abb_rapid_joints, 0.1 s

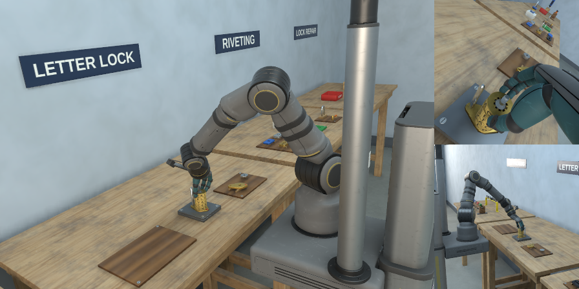R joints -64 27 -51 120 -31 42 133, 459 6 80, 28 -1 -96, 5 -100 2, 37, tips 13 14 105, 20 63 106, 5 64 105. Torso joints 566. Base. Camera -214 835 595, 55 -77 -32, -83 -56 -7
MoveAbsJ [-64.4,27.4,-50.7,119.9,-30.7,42.0,133.1], vmax, fine, tool0;
g_MoveTo 37.0;
Set_thumb [12.5,14.0,104.6];
Set_index [19.9,63.4,105.6];
Set_middle [5.0,63.8,105.4];
Set_torso [566.0];
Set_base [0.0,0.0,0.0];

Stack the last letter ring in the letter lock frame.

g_MoveTo 42.7;
Set_thumb [12.6,10.5,104.6];
Set_index [19.9,68.0,105.7];
Set_middle [4.9,67.8,105.4];
Set_base [0.1,-0.1,0.0];
